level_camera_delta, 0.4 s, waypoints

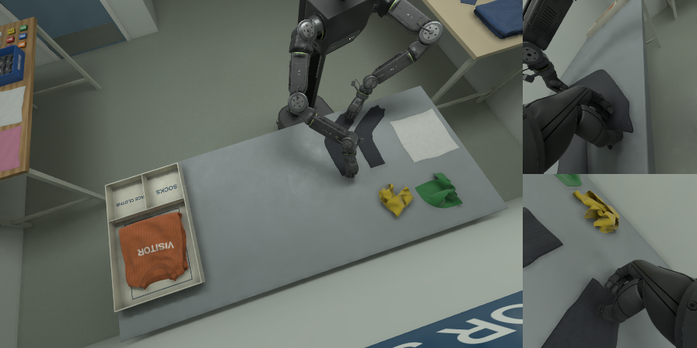R 381 1174 450, -2 100 4, 34 5 -94, 30, tips 12 18 104, 18 60 105, 3 60 105, -10 61 102, -23 63 92. L 420 1174 790, -3 100 -4, 59 5 80, 28, tips 13 -20 104, 17 -61 105, 4 -60 105, -11 -61 102, -23 -63 92. Base. Camera 1187, -6 93 35, 100 7 0

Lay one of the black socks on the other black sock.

R499504504500500500491t500504500i500496500m500495500r500494500l500494500 L497502496501500500482t500496500i500504500m500504500r500506500l500504500 B500500500
